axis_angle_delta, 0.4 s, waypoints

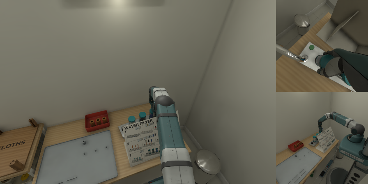R 713 -219 129, 60 -4 -80, -80 6 -60, 66, tips 14 44 124, 29 122 116, 1 129 120. Base. Camera 21 144 940, 74 -25 -62, -32 -95 0

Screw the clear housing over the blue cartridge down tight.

position: 0.0 0.3 -0.3; rotation: -0.12 -0.24 -0.96 0.6; gripper: 8.7; thumb: -0.7 -1.7 0.3; index: 0.2 0.3 -0.2; middle: 0.0 0.7 -0.4
base: 0.0 0.0 0.1
